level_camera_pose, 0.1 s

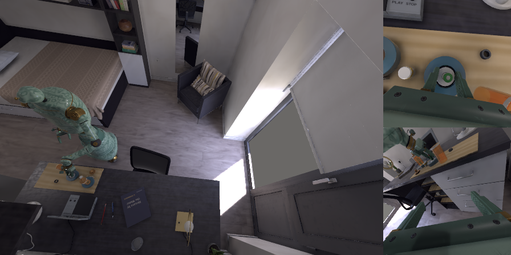R -1291 1661 730, 42 37 -83, -90 31 -32, 110. L -1068 1637 338, -14 87 -48, -96 0 27, 38. Base. Camera 2445, 9 85 51, 99 -11 0
R177915433542537417410531468110 L233909334486587452404500527038 B500500500

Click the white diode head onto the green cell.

L233907335487587452403500526038
